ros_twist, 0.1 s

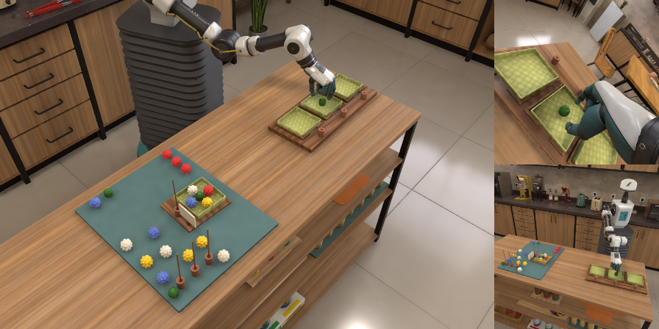R 717 -256 75, 0 -1 -100, 100 -3 1, 27, tips 16 18 124, 15 76 125, 7 43 72, -10 40 63, -22 40 55. Base. Camera 944 -1640 1095, -25 66 -71, 94 35 0

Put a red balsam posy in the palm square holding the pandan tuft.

twist: {linear: {x: -0.128, y: -0.181, z: 0.037}, angular: {x: -0.17, y: 0.00, z: -0.36}}
gripper: {position: 0.028}
thumb: {thumb_x: 0.000, thumb_y: 0.000, thumb_z: 0.000}
index: {index_x: 0.000, index_y: 0.000, index_z: 0.000}
middle: {middle_x: 0.000, middle_y: 0.000, middle_z: 0.000}
ring: {ring_x: 0.000, ring_y: 0.000, ring_z: 0.000}
little: {little_x: 0.000, little_y: 0.000, little_z: 0.000}
cmd_vel: {linear: {x: 0.000, y: 0.000}, angular: {z: 0.00}}
